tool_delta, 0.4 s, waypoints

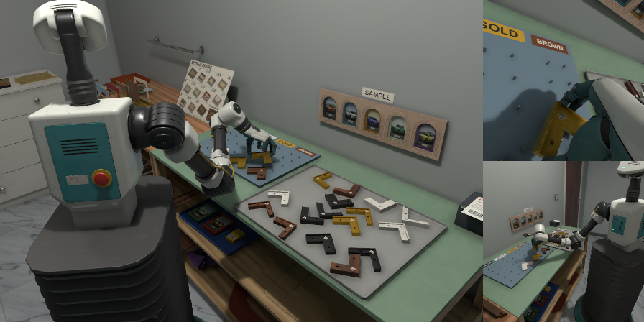R 36 693 1337, 2 100 0, 100 -2 7, 69, tips 15 5 125, 24 88 125, 6 88 125, -10 43 56, -22 41 51. Base. Camera 754, -3 47 88, 100 6 0

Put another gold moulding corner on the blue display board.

R564455505499500520486t502538495i499480499m500482497r500500500l501499501 B500500501
